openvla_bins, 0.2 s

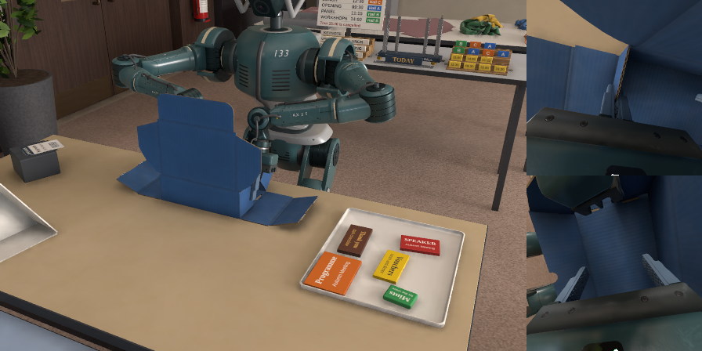R -138 -11 1452, 30 91 29, -43 40 -81, 96. L -34 53 1391, -14 97 18, -90 -20 39, 2. Base. Camera 709, -1 -89 -45

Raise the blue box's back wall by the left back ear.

119 106 150 135 121 142 222 128 128 128 128 128 128 1 128 128 128
